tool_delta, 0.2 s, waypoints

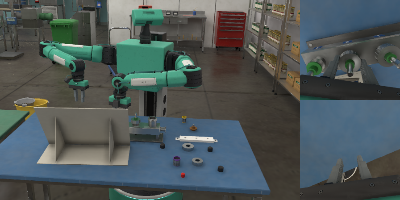R -409 663 1794, 1 100 0, -93 1 36, 33. L -149 685 1578, 0 100 0, 90 0 -44, 48. Base. Camera 1634, 1 34 94, 100 -2 0

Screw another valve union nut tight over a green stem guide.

R501501500499500500500 L498500499500500526486 B501500500
